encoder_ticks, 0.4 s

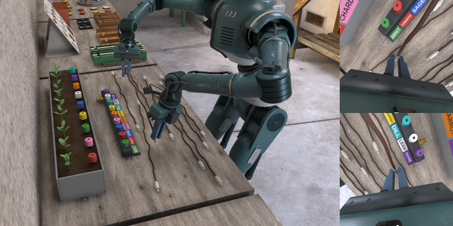R joints 89 56 -99 108 86 -68 -22, 466 -214 106, 14 17 -98, 96 -27 9, 11. L joints 84 62 -99 114 69 -64 -4, 464 255 82, 31 -8 -95, -84 -48 -23, 11. Torso joints 420. Base. Camera 729 1196 744, -27 -82 -51, -95 31 0
3056,2680,926,3277,3023,1273,1798,11,3003,2759,919,3351,2830,1323,1998,11,420,0,0,2048

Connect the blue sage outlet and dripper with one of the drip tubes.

3068,2695,976,3284,3112,1375,1803,0,2951,2781,956,3372,2764,1467,2154,0,418,0,0,2048
